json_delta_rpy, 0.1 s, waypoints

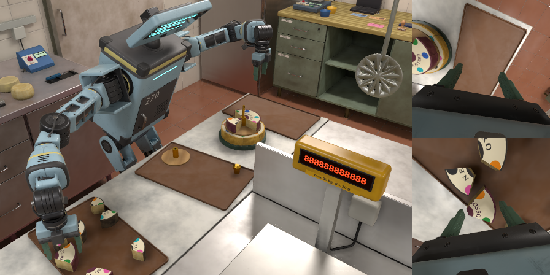R 342 -793 55, 0 0 -100, 66 75 0, 78. L 427 384 212, 0 0 -100, 1 100 0, 81. Base. Camera 1158 -1268 1003, -45 71 -54, 85 53 -1

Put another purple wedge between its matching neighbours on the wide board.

{"right": {"position": {"x": 0.0, "y": 0.3, "z": -12.9}}, "left": {"position": {"x": 0.0, "y": -0.1, "z": 0.1}}, "base": {"forward": 0.1, "left": 0.0, "turn_left": 0.0}}
